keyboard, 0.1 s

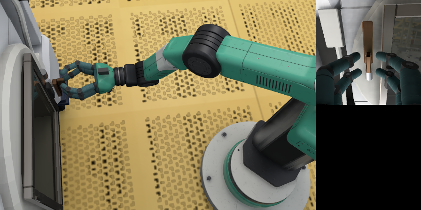R -215 942 473, -99 1 -15, 15 0 -99, 28, tips 18 -22 146, 18 22 147, -18 22 147, -18 -22 147. Camera 1477, 7 92 39, 100 -7 0

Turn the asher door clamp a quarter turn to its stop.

> a3 x1
